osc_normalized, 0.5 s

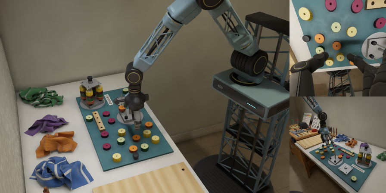R 615 -179 133, -2 -2 -100, -36 -93 3, 52, tips 0 -39 176, 30 124 157, 0 37 178, -30 125 157. Camera 1273 897 1104, -46 -70 -55, -83 55 0

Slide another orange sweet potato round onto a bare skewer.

[-0.004, 0.006, -0.312, -0.002, 0.001, 0.061, 0.31, 0.000, 0.000, 0.000, 0.000, 0.000, 0.000, 0.000, 0.000, 0.000, 0.000, 0.000, 0.000]
